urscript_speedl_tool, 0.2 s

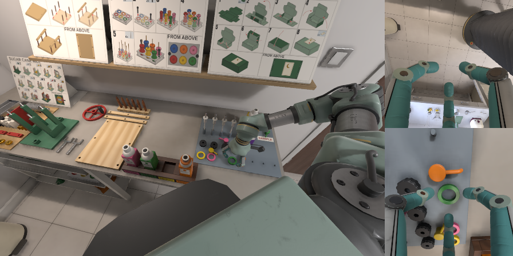R 211 645 346, 0 100 0, -70 0 -71, 56, tips 0 -36 147, 30 17 146, -31 18 146. L -488 110 -37, 0 100 0, 88 0 47, 40, tips 0 28 146, 24 -14 146, -24 -14 146. Head -25 50. Camera 694, 0 77 64, 100 0 0

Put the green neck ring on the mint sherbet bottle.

speedl(in_tool([0.002, 0.000, 0.002, 0.00, 0.00, 0.00]), a=5) # right
rq_move(155) # right
set_thumb([0.000, 0.000, 0.000]) # right
set_index([0.000, 0.000, 0.000]) # right
set_middle([0.000, 0.000, 0.000]) # right
speedl(in_tool([0.001, -0.001, 0.001, 0.00, 0.00, 0.00]), a=5) # left
rq_move(183) # left
set_thumb([0.000, 0.000, 0.000]) # left
set_index([0.000, 0.000, 0.000]) # left
set_middle([0.000, 0.000, 0.000]) # left
set_head([0.00, 0.00])
